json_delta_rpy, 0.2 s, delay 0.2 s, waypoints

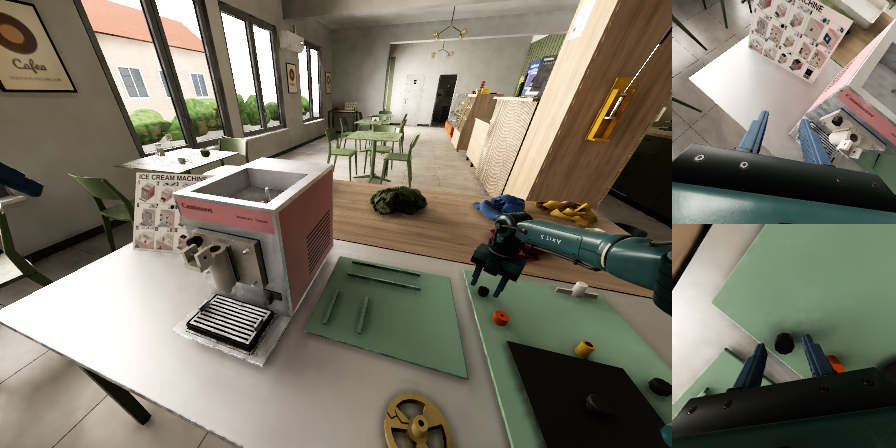R 493 -544 41, 0 0 -100, -87 -49 0, 50. L 510 380 412, 64 0 -77, 0 -100 0, 43. Base. Camera 118 -18 529, 85 -18 -50, -20 -98 0

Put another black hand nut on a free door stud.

{"right": {"position": {"x": -0.2, "y": -0.8, "z": -16.8}, "rotation": {"roll": -0.1, "pitch": 0.0, "yaw": 0.0}}, "left": {"position": {"x": 0.1, "y": -0.1, "z": 0.4}}, "base": {"forward": 0.0, "left": -0.3, "turn_left": 0.0}}
